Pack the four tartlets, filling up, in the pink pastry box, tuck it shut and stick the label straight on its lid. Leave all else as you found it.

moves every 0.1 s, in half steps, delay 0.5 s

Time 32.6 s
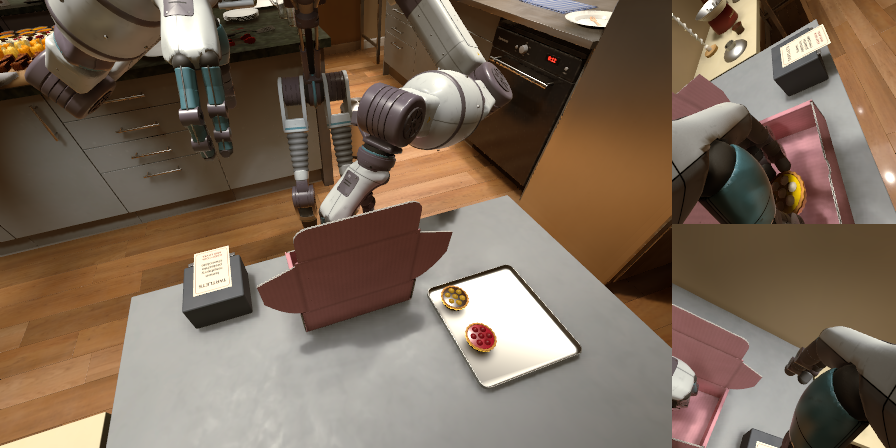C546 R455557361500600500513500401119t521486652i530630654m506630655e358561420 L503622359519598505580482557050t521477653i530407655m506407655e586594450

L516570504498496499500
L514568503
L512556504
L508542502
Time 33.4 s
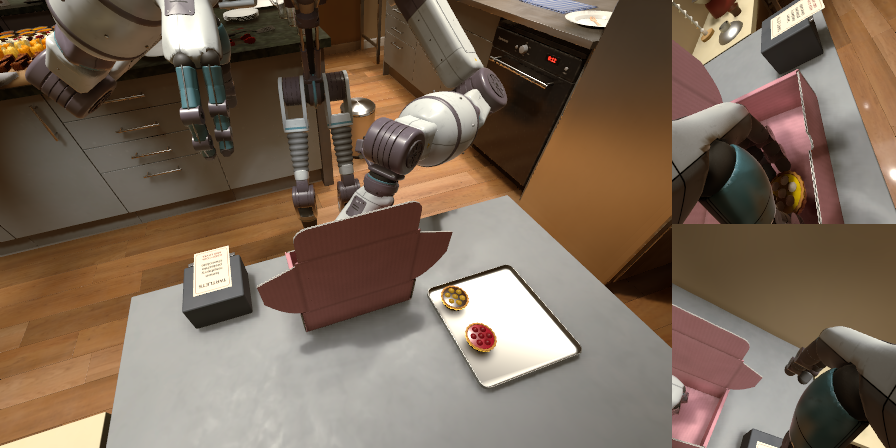C546 R455557361500600500513500401119t521486652i530630654m506630655e358561420 L507639360519598505577482561050t521477653i530407655m506407655e587600457

L500500500t500501500i500499500m500498500
Lt500502500i500498500m500498500
Lt500503500i500497500m500497500
Li500498500
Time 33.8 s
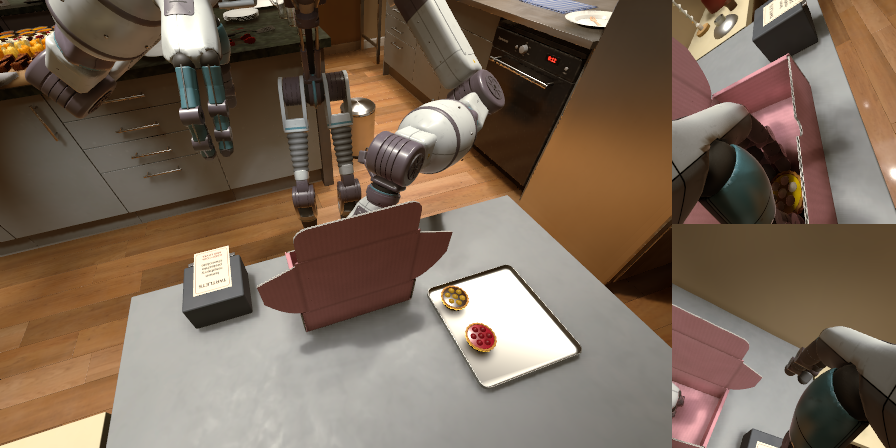C546 R455557361500600500513500401119t521486652i530630654m506630655e358561420 L508645360519598504577482561050t521478654i530407655m506407655e588602459

hold
hold
hold
hold
L496476498500498500500
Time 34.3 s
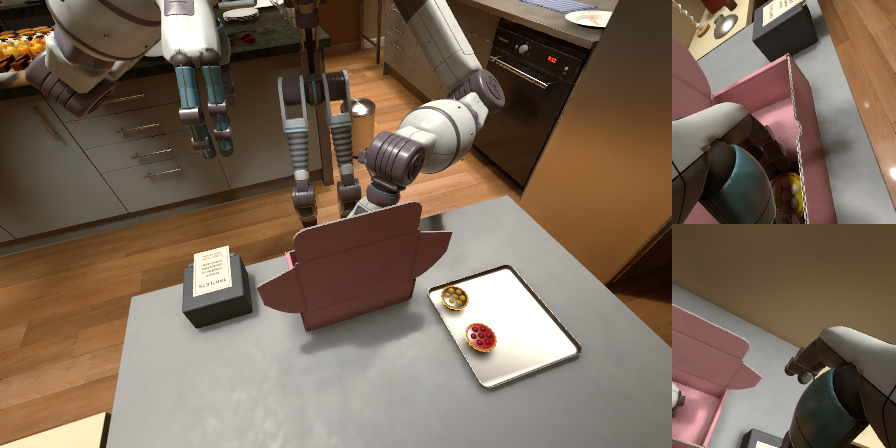C546 R455557361500600500513500401119t521486652i530630654m506630655e358561420 L508645360519598504577482561056t521480654i530404655m506404655e588602459

L496450500i500499500m500499500
L505424503499498502500t500504500i500495500m500496500
L521414511501496503500
L549418519500492504500
L573436528499490506500
L593464534499490506500
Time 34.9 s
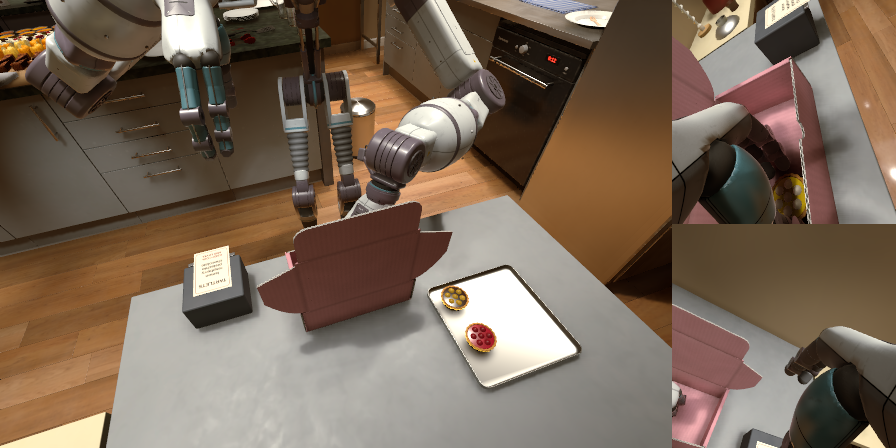C546 R455557361500600500513500401119t521486652i530630654m506630655e358561420 L508641360519598504577482562057t521481654i530404655m506403655e588602459

L602480534498488508500e577480568
L607490530498488508500
L609492525499490506500
L609494513499490506500
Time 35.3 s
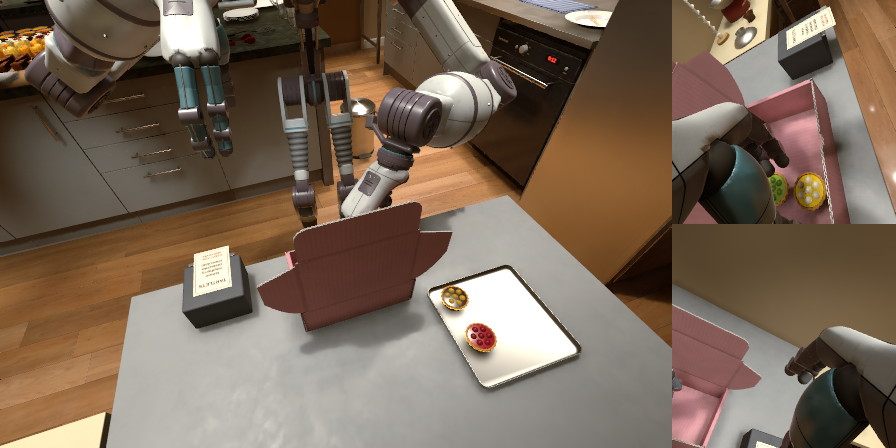C546 R455557361500600500513500401119t521486652i530630654m506630655e358561420 L514625363517598504575485565065t521484654i530399655m506399655e593597458

L608496497500490504500
L603496473500492504500
L593500450498494504500
L567506425498494504500
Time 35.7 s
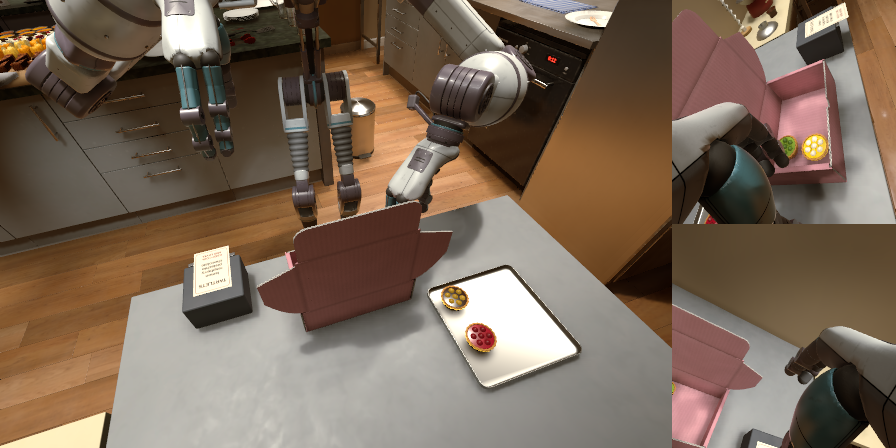C546 R455557361500600500513500401119t521486652i530630654m506630655e358561420 L536620370511599503570490571065t521485654i530399655m506399655e609593472

L543510407498492504500
L516514395498492504500
L497518392497492501500
L485522392497492501500
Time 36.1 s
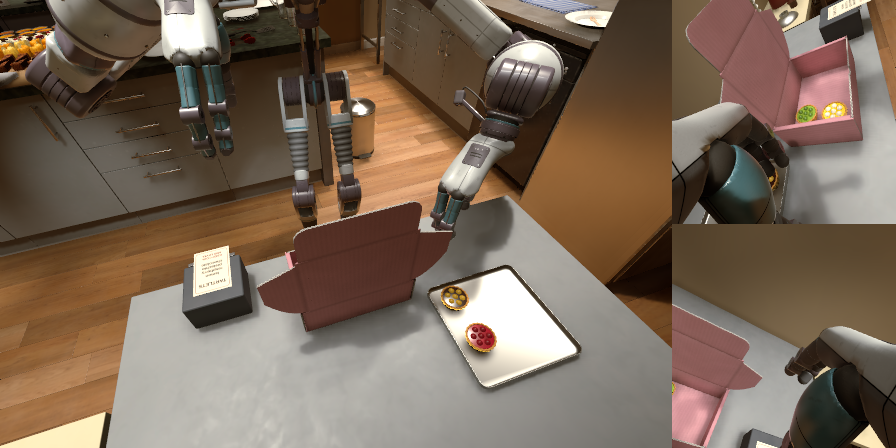C546 R455556361500600500513500401119t521486652i530630654m506630655e358561420 L558619367507600503566494575065t521485654i530399655m506399655e619588483

L480522394496492503500
L478526397495492502500
L479530407495494502500
L483532430
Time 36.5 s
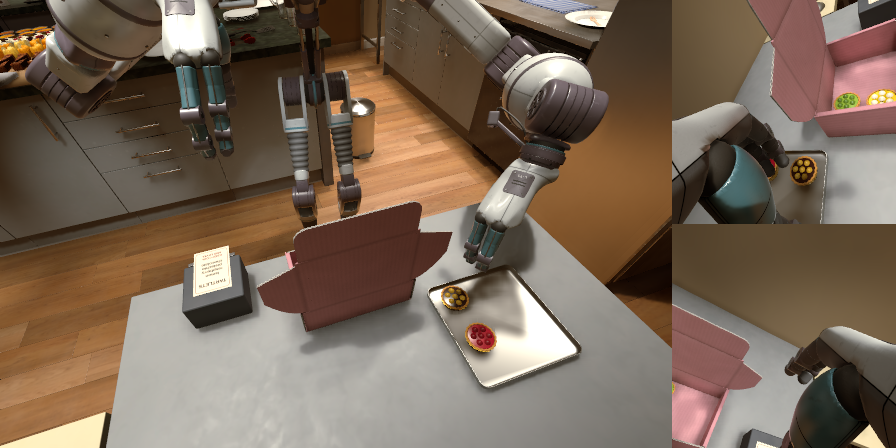C546 R455557361500600500513500401119t521486652i530630654m506630655e358561420 L566621347503600502562497579065t521485654i530399655m506399655e614587473

L489532453497496501500
L493522476
hold
hold
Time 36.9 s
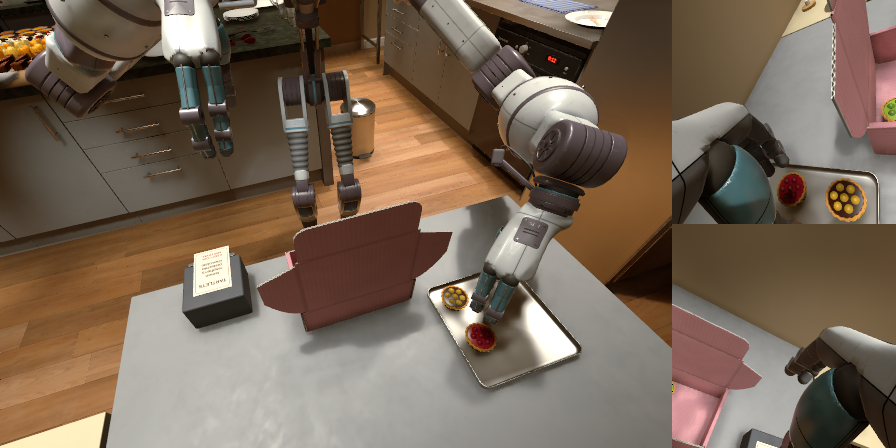C546 R455557361500600500513500401119t521486652i530630654m506630655e358561420 L562627326500600501557499582065t521485654i530399655m506399655e600588456

L499500502498500499500
L500504500
L498522499
L498544499
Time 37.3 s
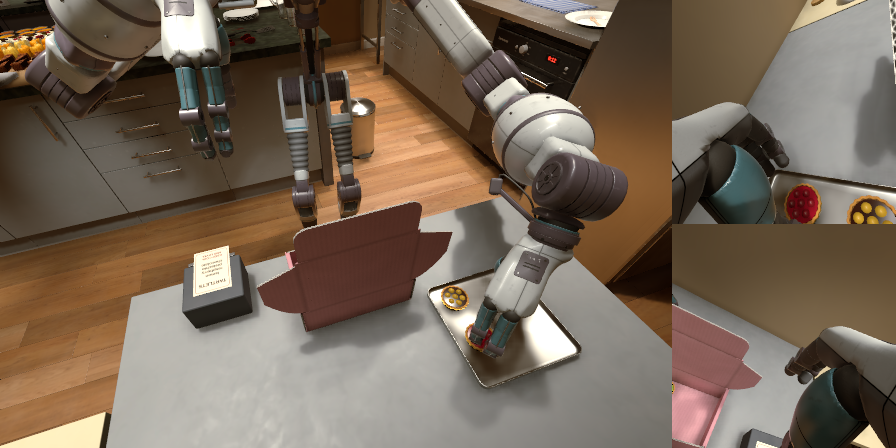C546 R455557361500600500513500401119t521486652i530630654m506630655e358561420 L560632317499600501556500583065t521485654i530399655m506399655e591587448

L497556501
L502550501
L508532511
L514512521
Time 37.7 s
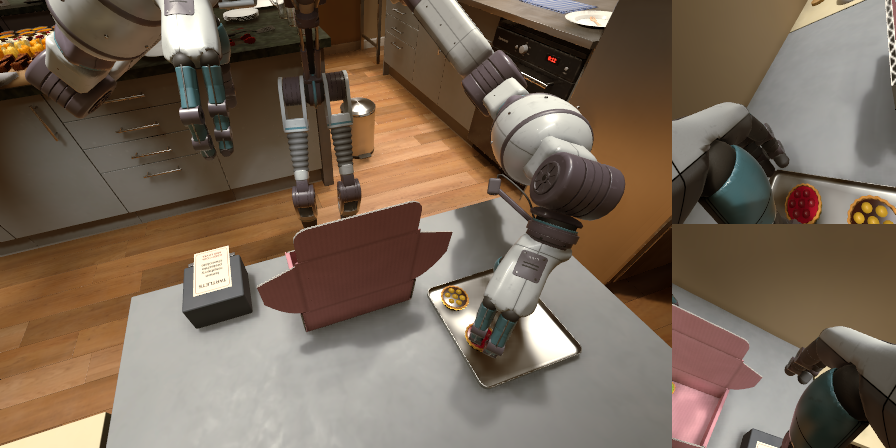C546 R455557361500600500513500401119t521486652i530630654m506630655e358561420 L560633317499600500555501583065t521485654i530399655m506399655e592587448

L518498526
L516500525
L506510510
L497514494
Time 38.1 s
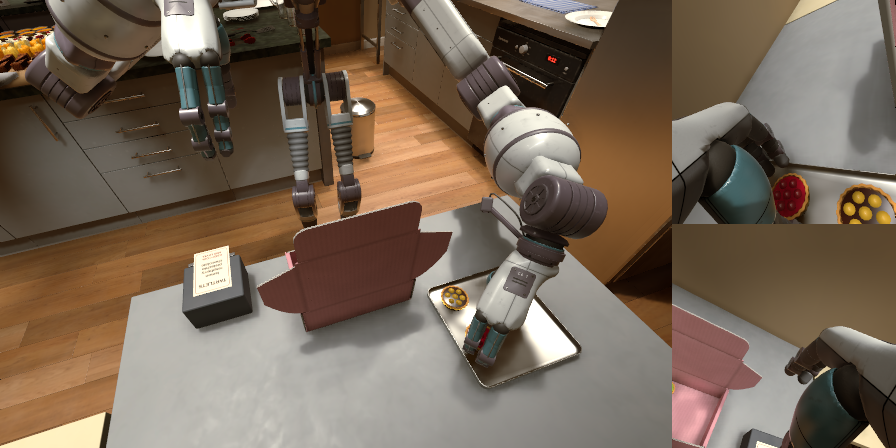C546 R455557361500600500513500401119t521486652i530630654m506630655e358561420 L560643317499600500555501583065t521485654i530399655m506399655e589590449

L494510490
L496504495
hold
Lt501497500i500502500m500502500
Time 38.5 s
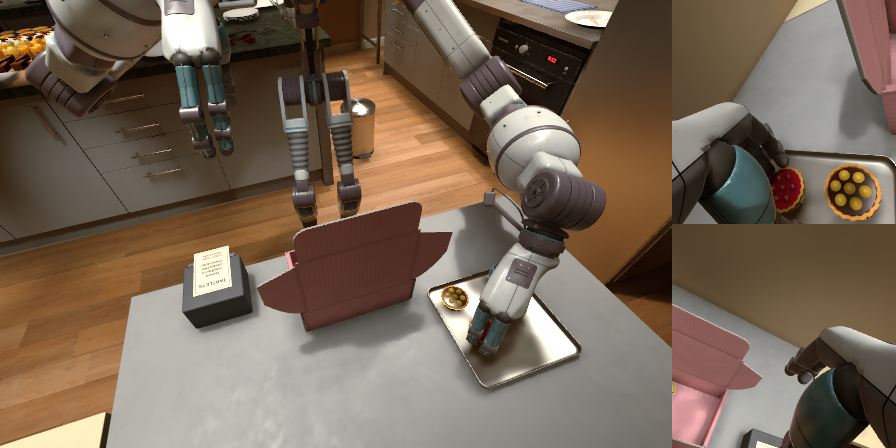C546 R455556361500600500513500401119t521486652i530630654m506630655e358561420 L563644322499600499555501583065t521485654i530399655m506399655e593592453

Lt501494500i500505500m500505500
Li500509500m500505500
Lt500495500i500505500m500505500
Lt500496500i500505500m500505500
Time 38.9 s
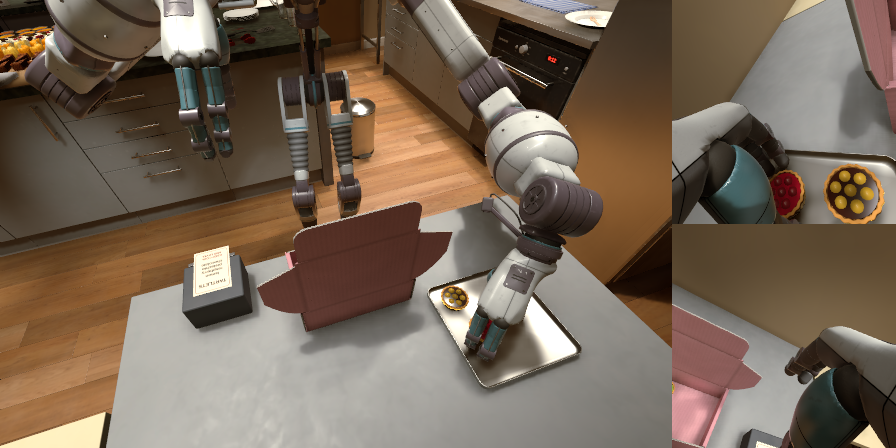C546 R455557361500600500513500401119t521486652i530630654m506630655e358561420 L562646321499600500555501583065t521485654i530399655m506399655e591593453

Li500504500m500505500
Lt500499500i500502500m500501500
Lt500497499i500502499
L500496500
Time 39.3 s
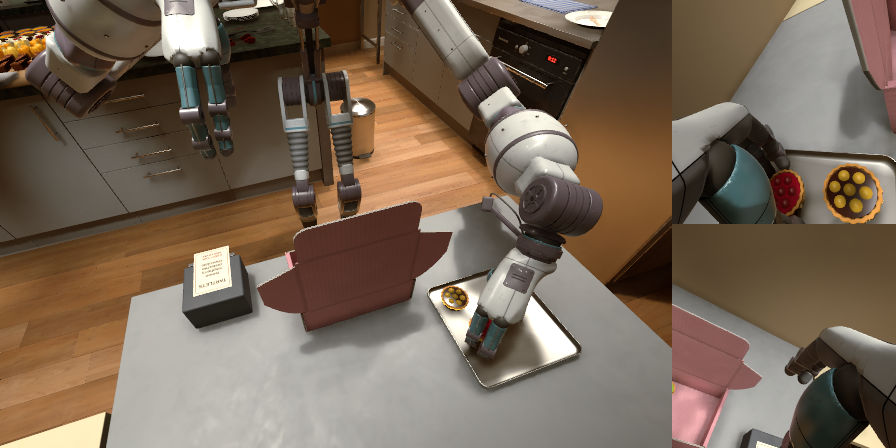C546 R455557361500600500513500401119t521486652i530630654m506630655e358561420 L562646321499600500555501583055t522480654i530405655m506404655e591593453

L501478507t500495499i500503499m500502499
L502456517i500503500e526488514
L502440542e544490533
L503438567e556496553
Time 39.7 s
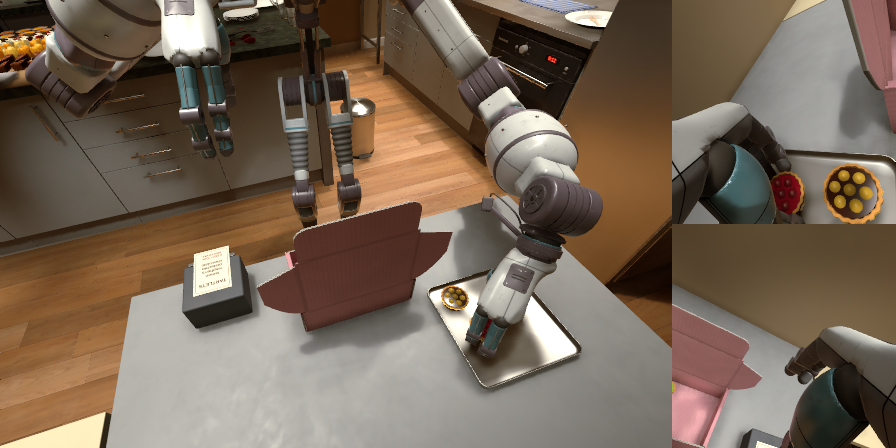C546 R455557361500600500513500401119t521486652i530630654m506630655e358561420 L562646321499600500555501583051t522478654i530408655m506407655e591593453

L503448588
L503460599
L501468605
L495472606
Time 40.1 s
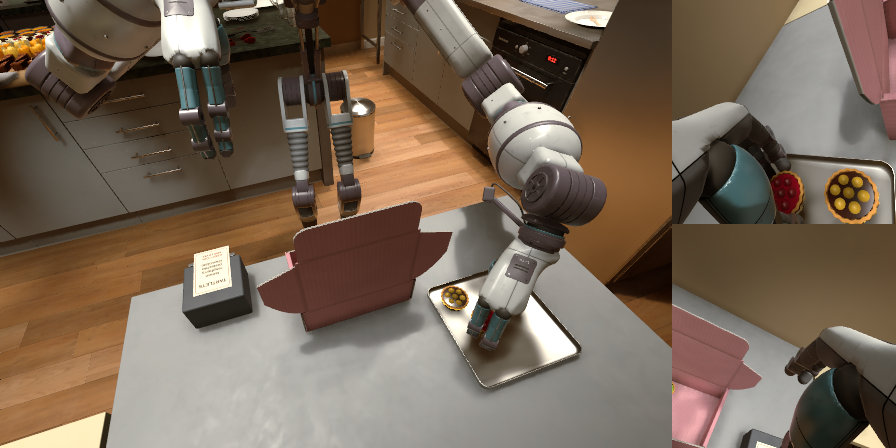C546 R455557361500600500513500401119t521486652i530630654m506630655e358561420 L563640323500600499555501583050t521477653i530408654m506407654e594592454

L481470603504502502500
L466468597508502502500
L443468581515500501500
L424470561521500500500
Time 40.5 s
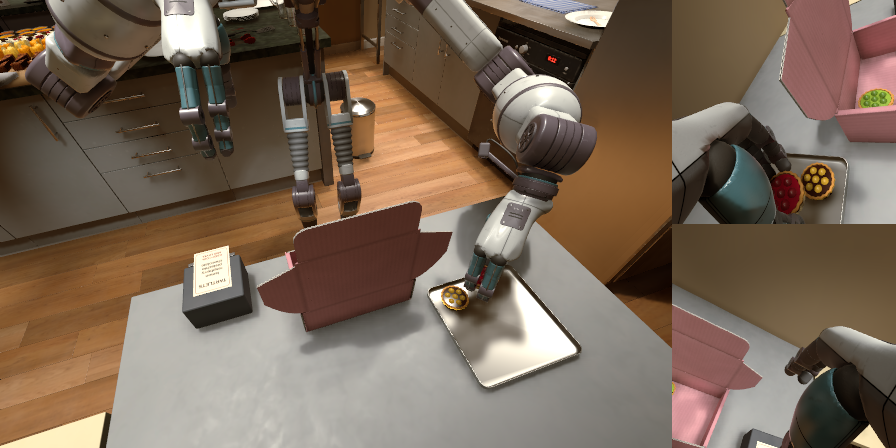C546 R455557361500600500513500401119t521486652i530630654m506630655e358561420 L563629342500600499555501583049t521477653i530408655m506407654e607592468

L406476531522502498500
L396482503519502499500
L390490484514502499500
L393492472510500498500
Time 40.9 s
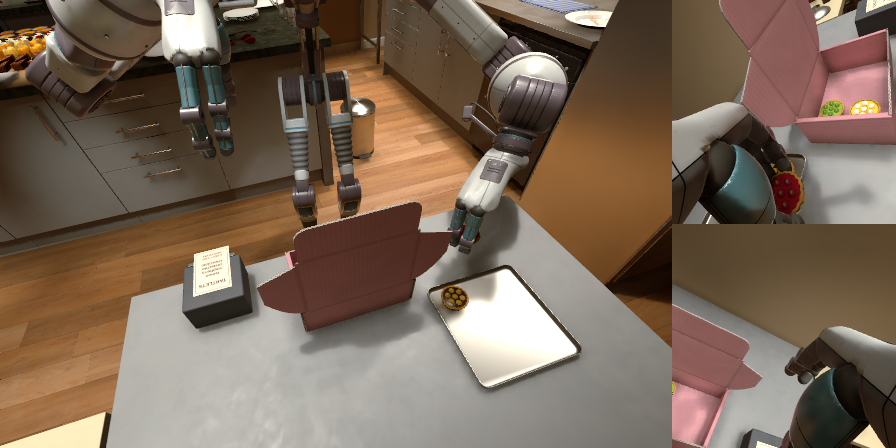C546 R455556361500600500513500401119t521486652i530630654m506630655e358561420 L559622363500600501556499583049t521477653i530408655m506407654e617591483

L395496462
L398498457502500501500
L399502455502502501500e430502431
L402504454
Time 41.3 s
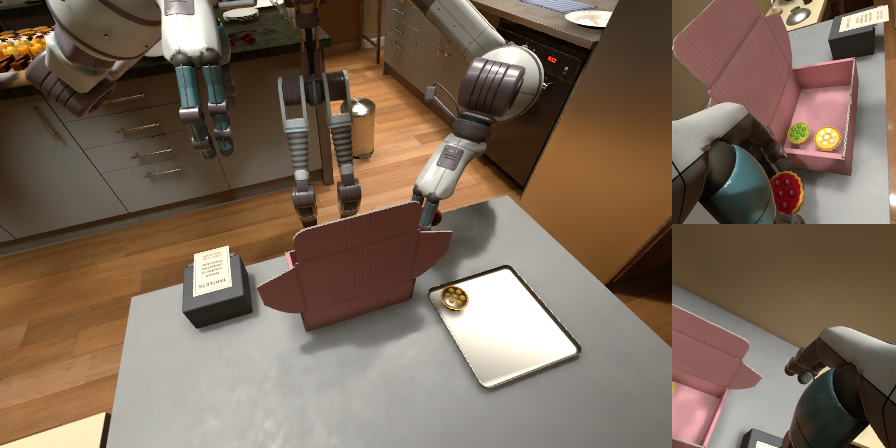C546 R455557361500600500513500401119t521486652i530630654m506630655e358561420 L539617369501599514556487582049t521477653i530408655m506407654e612592476

L406508456501500498500
L411514459
L431520468500500500500
L455524478
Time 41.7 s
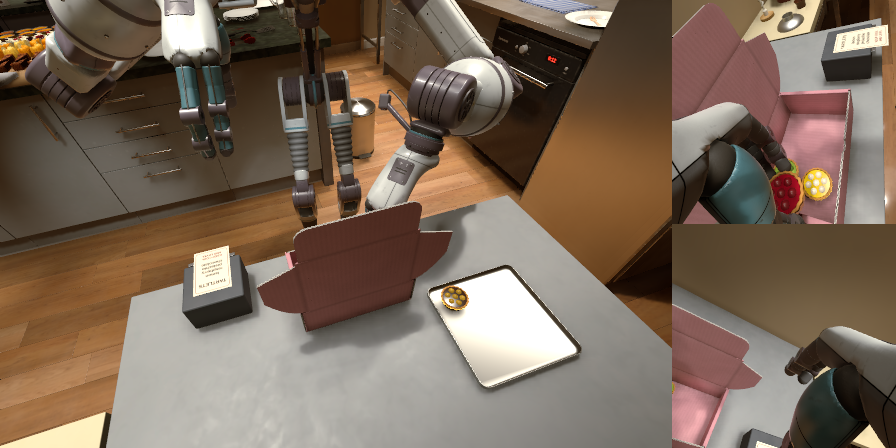C546 R455557361500600500513500401119t521486652i530630654m506630655e358561420 L517617361502598519557484581049t521477653i530408655m506407654e597595460

L481516490
L495506497
L502500501
hold
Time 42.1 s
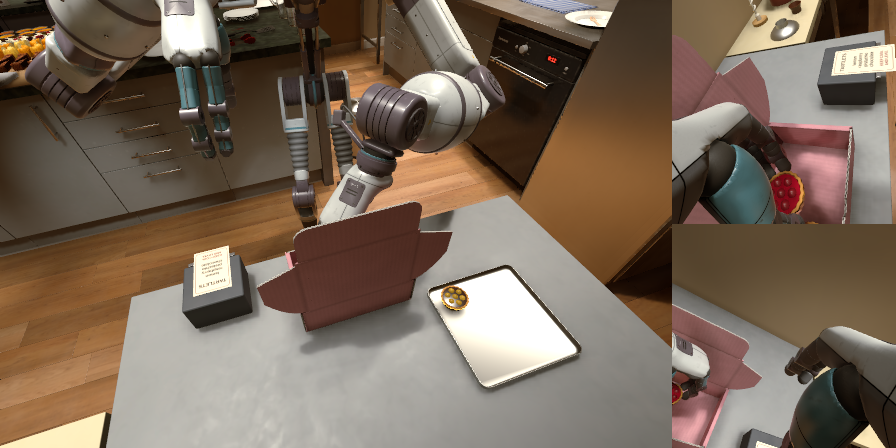C546 R455557361500600500513500401119t521486652i530630654m506630655e358561420 L497619352503598521557482580049t521477653i530408655m506407654e581595446

L500502500
L500522504500502500500
L501546512
L501566514500502500500
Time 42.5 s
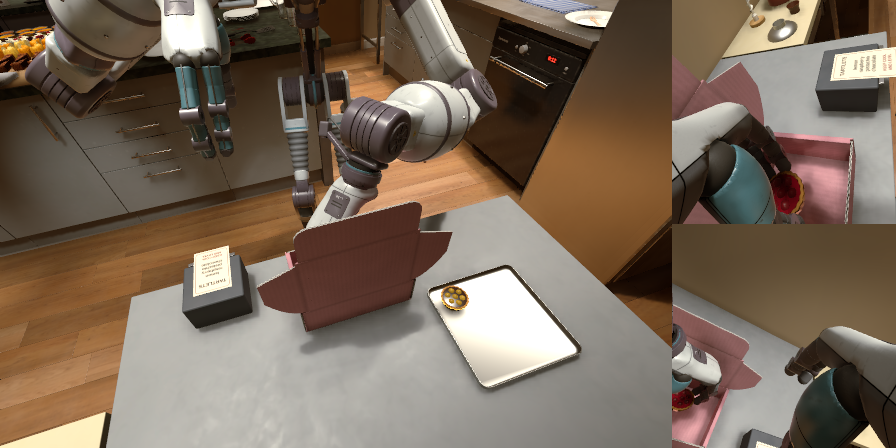C546 R455557361500600500513500401119t521486652i530630654m506630655e358561420 L493622350502598521557482580049t521477653i530408655m506407654e575595444

L500572516499502502500
L500568516
L501558514
L502542508
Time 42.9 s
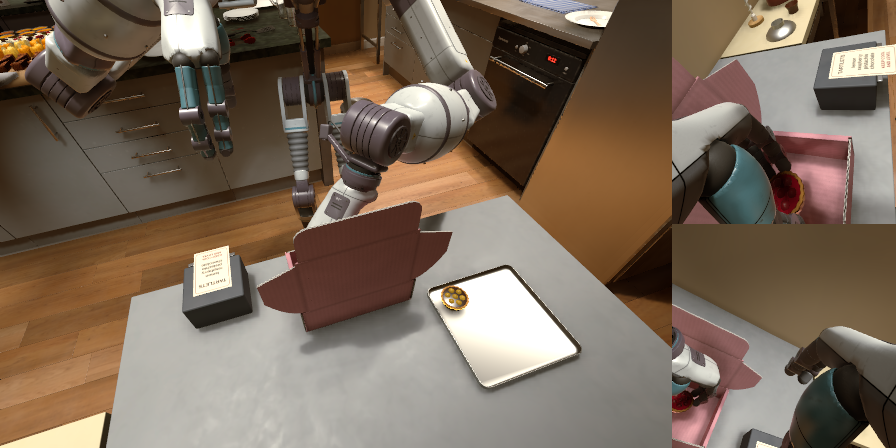C546 R455557361500600500513500401119t521486652i530630654m506630655e358561420 L493625351503598520557482580049t521477653i530408655m506407654e576596445

L501530507t501497500
L501514503t500499500i500501500m500501500
L499504502t500501500i500499500m500499500
hold
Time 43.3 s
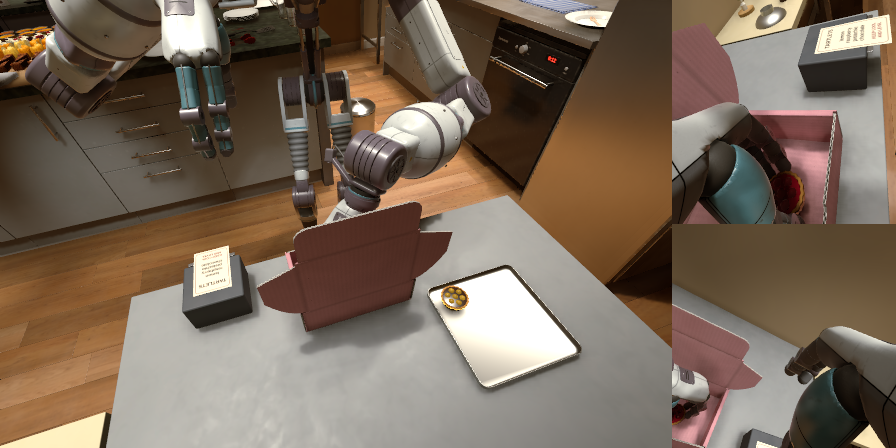C546 R455557361500600500513500401119t521486652i530630654m506630655e358561420 L493640354502598520558482579049t521477653i530408655m506407654e576602451

Lt500501500i500499500m500498500
Lt500501500i500499500
Lt500502500i500497500m500498500
Lm500498500
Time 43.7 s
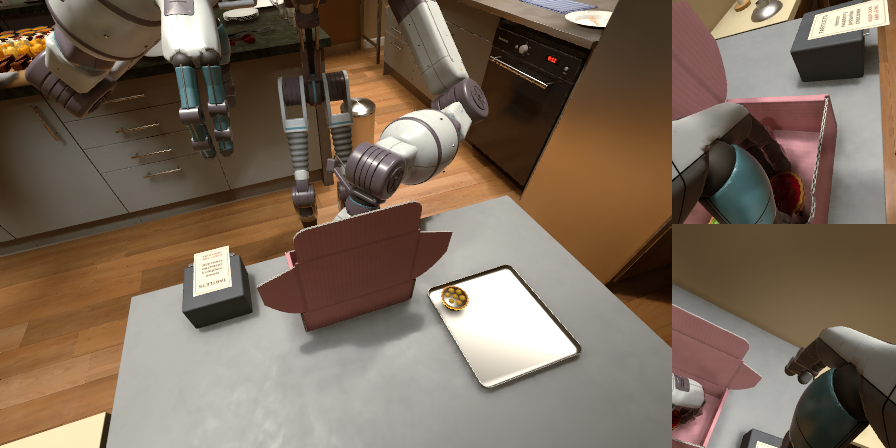C546 R455557361500600500513500401119t521486652i530630654m506630655e358561420 L493645355502598520558483579050t522478653i530408655m506407654e576605453

hold
hold
hold
hold
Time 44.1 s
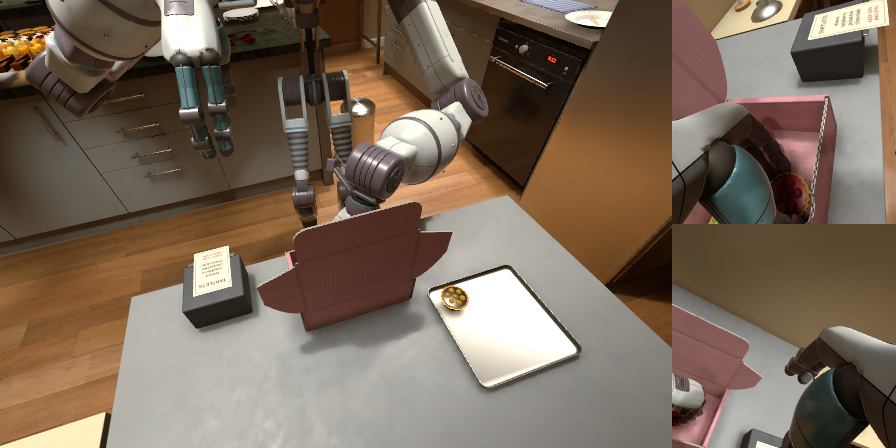C546 R455557361500600500513500401119t521486652i530630654m506630655e358561420 L493645355502598520558483579054t521480653i530405655m506404654e576605453

L504478497500502500500
L509452496t500501500i499498500m500499500
L528430503497506501500t500505500i499495500m500495500
L550426518497510501500i500495500
L571434533495514502500
L583448544494516503500m500499500
L592466554494518503500e587478558
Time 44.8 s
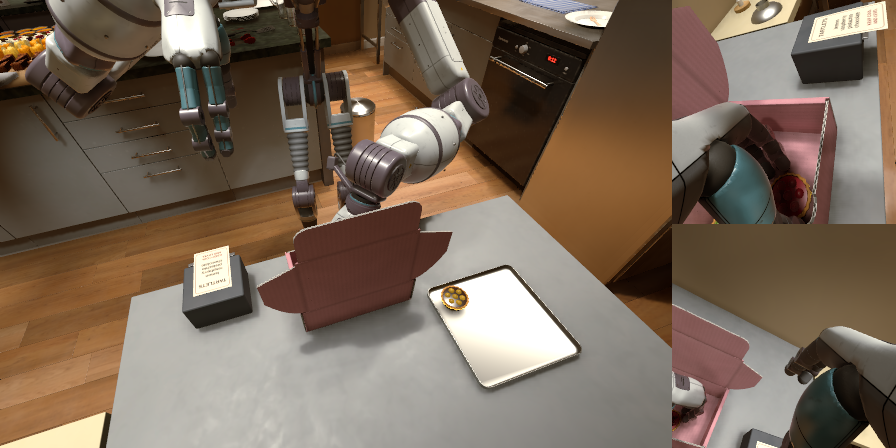C546 R455557361500600500513500401119t521486652i530630654m506630655e358561420 L494642355502598520559483579056t521481653i530404655m506403654e576604453

L595474555494518503500
L595480555495518504500
L597486552496518503500
L603488544496516503500
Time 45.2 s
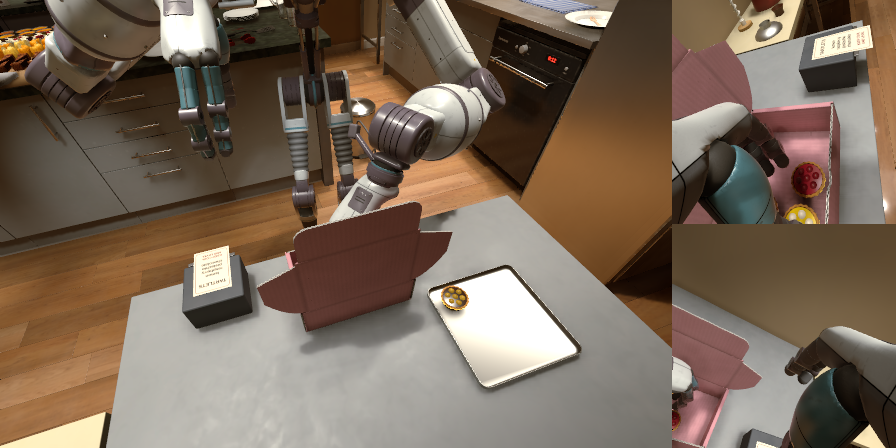C546 R455557361500600500513500401119t521486652i530630654m506630655e358561420 L505627359503599516565486575066t521485653i530399655m506399654e586599455

L608492531496514503500
L610494511497510501500
L609496488
L596502461503498499500
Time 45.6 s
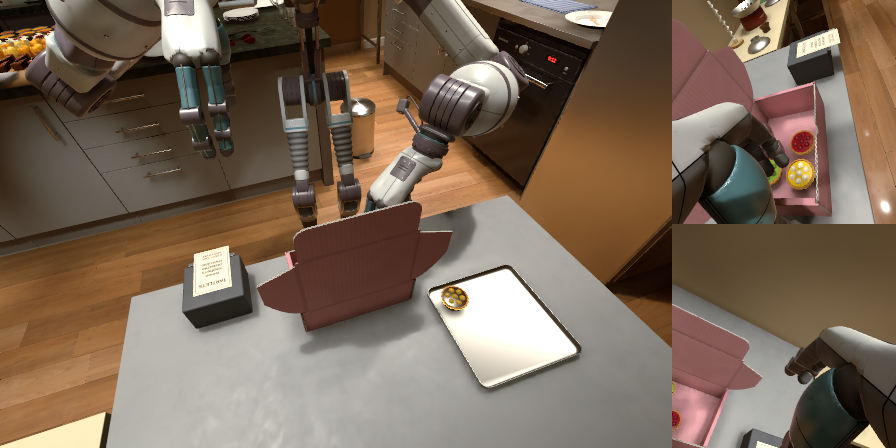C546 R455557361500600500513500401119t521486652i530630654m506630655e358561420 L524622370502600509575492566066t521485653i530399655m506399654e604595468

L584508436505494498500
L569510417504492497500
L553512406504494497500
L522516403498502499500
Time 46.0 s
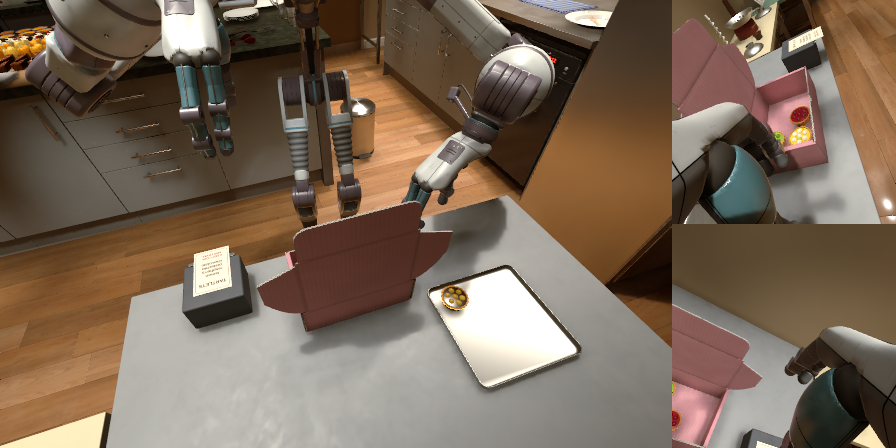C546 R455556361500600500513500401119t521486652i530630654m506630655e358561420 L547619375501600505580496559066t521485653i530399655m506399654e617589482

L490520404494512499500
L456528417489520499500
L437532435487524502500
L446538457490520502500
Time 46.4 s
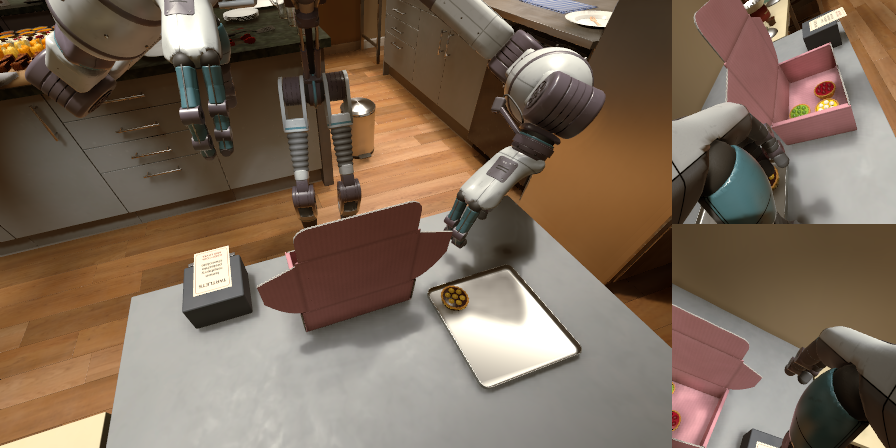C546 R455557361500600500513500401119t521486652i530630654m506630655e358561420 L564621361501600508578494562066t521485653i530399655m506399654e617586477

L466538475493514501500
L485524490
hold
L500500500
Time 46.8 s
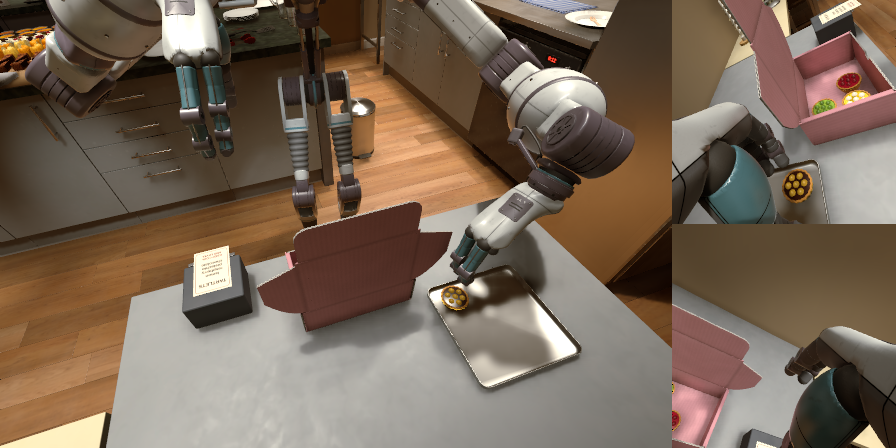C546 R455557361500600500513500401119t521486652i530630654m506630655e358561420 L560626342500600504584498554066t521485653i530399655m506399654e606586461

hold
hold
hold
L499522502
